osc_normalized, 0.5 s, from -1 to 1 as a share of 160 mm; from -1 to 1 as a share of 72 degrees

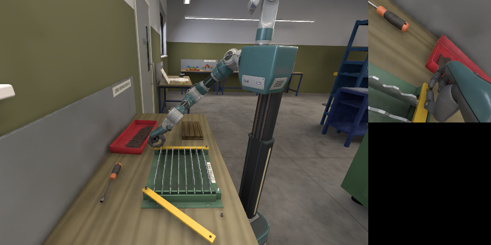R 536 -232 43, 0 -2 -100, 83 -55 1, 0, tips 15 38 106, 18 58 109, 7 45 63, -10 43 56, -22 42 51. Base. Camera 841 584 553, -47 -79 -38, -86 51 2

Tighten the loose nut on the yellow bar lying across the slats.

[-0.004, 0.004, 0.015, 0.000, 0.000, 0.000, 0.91, -0.037, -0.152, 0.088, -0.036, 0.168, 0.101, 0.000, 0.000, 0.000, 0.000, 0.000, 0.000, 0.000, 0.000, 0.000, 0.000, 0.000, 0.000]
